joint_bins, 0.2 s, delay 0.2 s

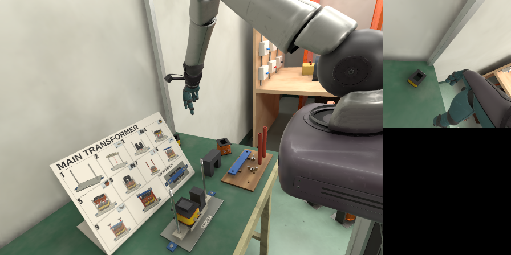R joints 6 55 -26 82 27 14 3, 640 -266 217, -1 2 -100, 74 -68 -3, 84, tips 15 -2 125, 24 97 126, 7 96 125, -10 40 66, -21 39 60. Torso joints 840. Base. Camera 85 463 539, 55 -72 -42, -82 -56 -12

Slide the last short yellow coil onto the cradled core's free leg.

129 130 127 124 128 130 130 222 128 128 128 128 128 128 128 128 128 128 128 128 128 128 128 128 128 128 128
